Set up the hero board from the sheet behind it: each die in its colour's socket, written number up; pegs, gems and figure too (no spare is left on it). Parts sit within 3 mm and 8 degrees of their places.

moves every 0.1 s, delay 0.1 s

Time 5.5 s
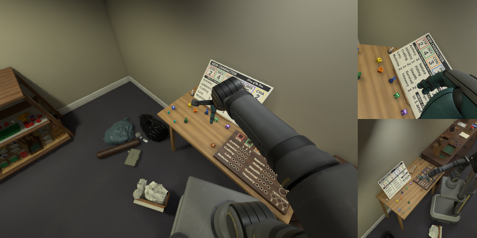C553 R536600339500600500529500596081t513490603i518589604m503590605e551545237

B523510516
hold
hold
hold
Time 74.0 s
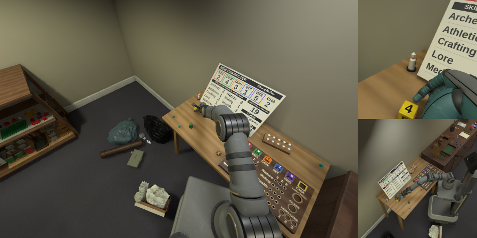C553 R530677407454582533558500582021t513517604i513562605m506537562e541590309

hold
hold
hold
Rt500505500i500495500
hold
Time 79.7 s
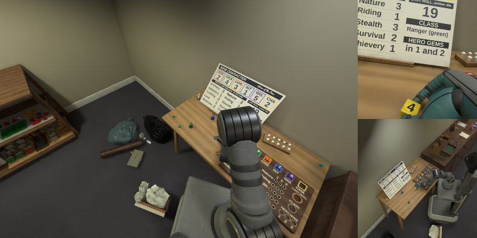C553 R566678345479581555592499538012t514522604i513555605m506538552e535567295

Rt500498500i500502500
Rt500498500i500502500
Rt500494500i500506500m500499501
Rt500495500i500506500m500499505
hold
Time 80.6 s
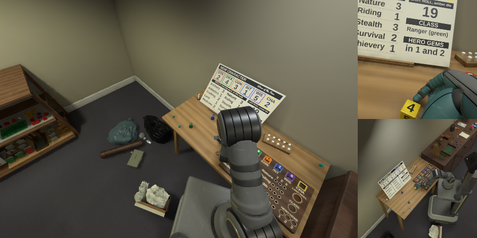C553 R566677345479581555592499538021t513516604i513562605m505537560e535566295

R502476501501494500500m500500502
R504473502501488501500
R506475504502480501500
R508481506502473502500
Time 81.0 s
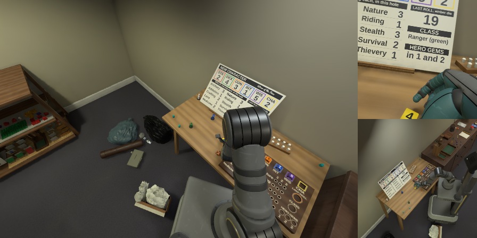C553 R566670346474581553589499545021t513517604i513562605m505537562e540560289

R509488507503468502500
R509492507503465503500e538503502
R509495506502464503500e535508506
R508497505501463504500e532512509
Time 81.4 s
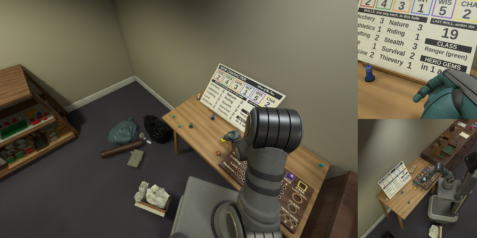C553 R568666348456578544569498573021t513517604i513562605m505537562e552559289

R508499505501463504500e529516512
R507500504501463504500
R506502503501463504500
R506502503500463504500
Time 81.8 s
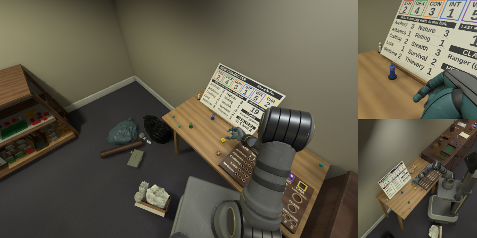C553 R570665349441576526539499592021t513517604i513562605m505537562e559563292

R506503502500464504500
R505503502499464504500
R504504501499467503500
R504506501499469503500
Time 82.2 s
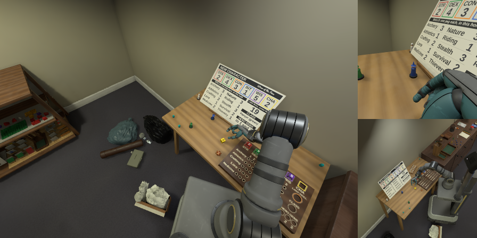C553 R571666349432573500499499600021t513517604i513562605m505537562e566572297

R503509500499474502500
R503512500499479502500
R501514500499487501500
R500515501500493501500
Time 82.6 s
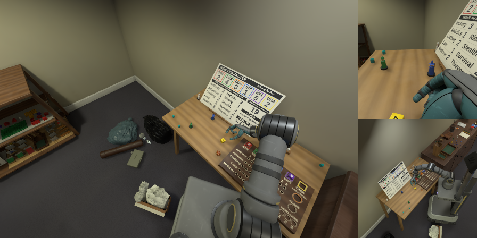C553 R572669349434571476466500594021t513517604i513562605m505537562e570584303

R500511500
R500506500
hold
hold
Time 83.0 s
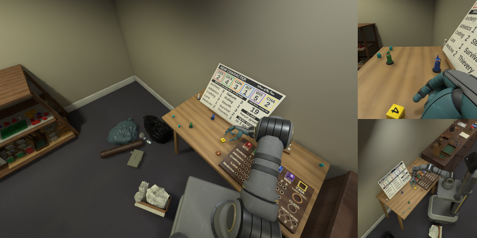C553 R572673349434571473462500592021t513517604i513562605m505537562e571587303

hold
R497503499500501500500
R494507498
R489511496
R487513496
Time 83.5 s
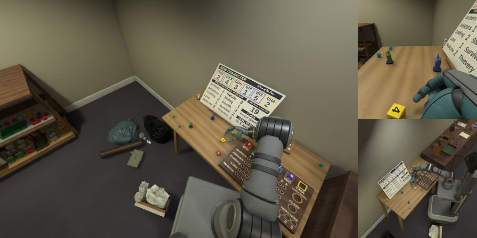C553 R571673349434571474463500593021t513517604i513562605m505537562e571587304

R488512495
R490510496
R494506497
R497503499
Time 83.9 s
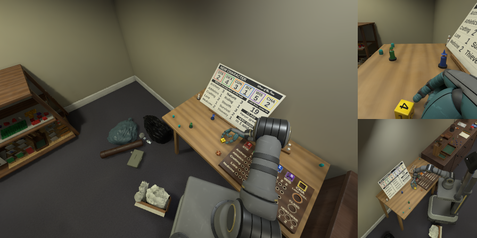C553 R567678347434571474463500593021t513517604i513562605m505537562e570588304

hold
hold
hold
Rt500505500i500495500
hold
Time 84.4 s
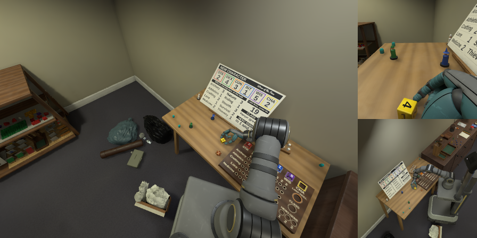C553 R567678347434571474463500593019t513517604i513561605m505537562e570588304

Rt500505500i500494500
Rt500504500i500494500
Rt500504500i500494500
Rt500504500i500494500
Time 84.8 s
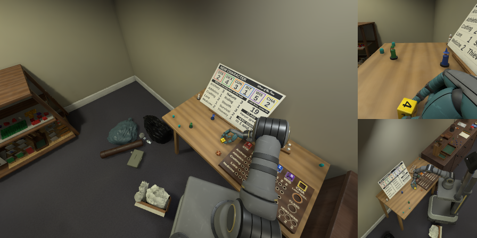C553 R567678347434571474463500593011t513522605i513555606m505537562e570588304

Rt500502499i500497499
Rt500506498i501493497m500500499
Rt501510497i502490496m500500497
Rt501511497i502490497
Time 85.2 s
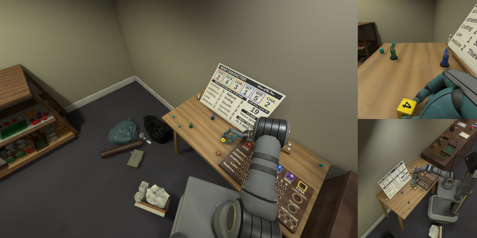C553 R567678347434571474463500593010t513523604i513553605m505537561e570588304

R500495500t501511497m500500497
R500488500m500500497
R501474499
R502460498500501499500m500500497
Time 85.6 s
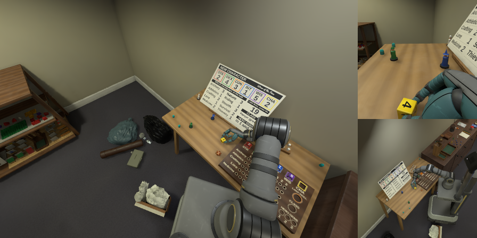C553 R567675347434571474463500593009t513524604i513553605m505537558e569586304

R511453490502505494500
R524454479504511486500
R538465467506517479500m500500498
R547478459506521474500
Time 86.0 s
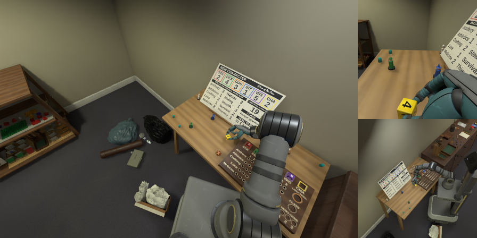C553 R571663343439577480470500595009t513524604i513553605m505537556e566575299

R550490456505522472500
R551496456503523470500m500501498
R551498456501523469500
R551499456499523469500
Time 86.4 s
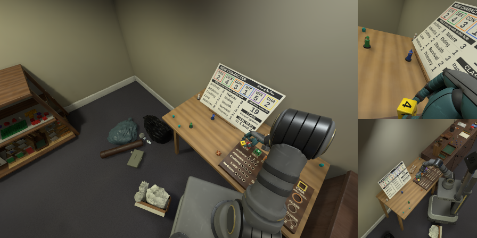C553 R588659331463593498495500600010t513524604i513553605m505538553e562560287

R551499457497523469500
R551500458495523469500
R551500459493523470500e489488479
R551500459490523470500e489493490
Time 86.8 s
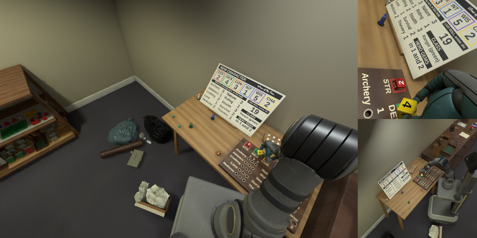C553 R608659315502600500524499597010t513524604i513553605m505538553e558551274

R551501459488524471500e487500505
R551502459486524472500e482509526
R552502459484524473500e476524548
R553501460483523473500
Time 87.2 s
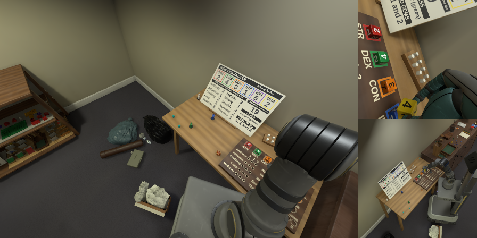C553 R625660301529594482549501587010t513524604i513553605m505538553e554553279

R553500464482522474500
R552502467482521475500
R544510473484518479500
R533523481488513485500
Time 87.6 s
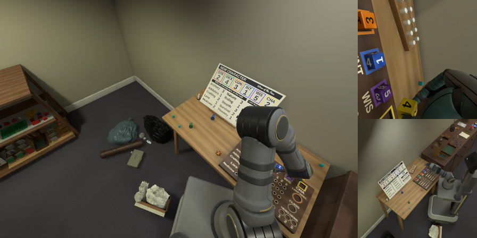C553 R642661288544578456569502572010t513524604i513553605m505538553e547571300

R521530489492508491500
R511530495
R505522498
hold
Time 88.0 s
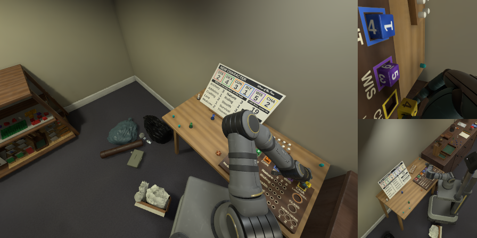C553 R647669284546571447574501567010t513524604i513553605m505538553e547587309

R501505501
Rt502510498
hold
hold
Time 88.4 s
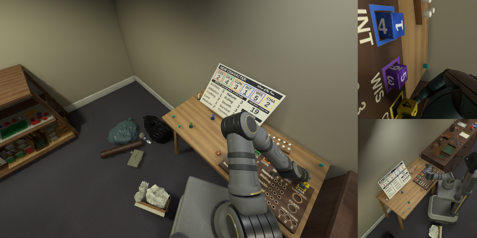C553 R647671285547571448574501567010t513524604i513553605m505538553e547589309

R501501500502499498500
R501502499503498497500
hold
R501502500
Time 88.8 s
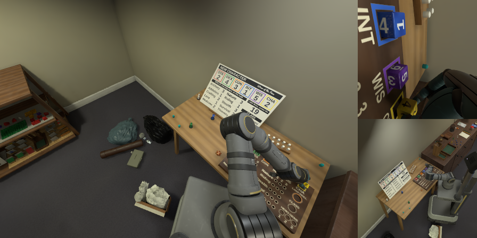C553 R647671285549571449573498568010t514524604i513553605m505538553e547590310

R501503500
R500504500
R500505500
R500506500
